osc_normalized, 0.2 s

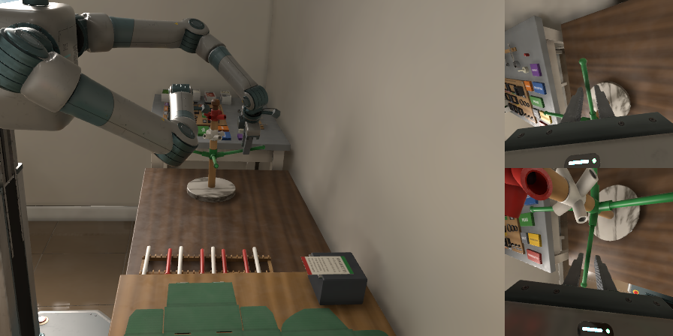R 418 380 193, 1 49 -87, -10 -87 -49, 28. L 659 382 192, -1 49 -87, 10 -87 -49, 28. Base. Camera 439 -1296 803, 14 92 -38, 99 -12 8

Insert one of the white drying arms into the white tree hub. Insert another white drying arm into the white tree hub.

[-0.063, -0.197, 0.053, -0.017, -0.003, 0.056, 0.57, 0.004, -0.167, 0.066, -0.009, -0.003, -0.024, 0.57, 0.000, 0.000, 0.000]
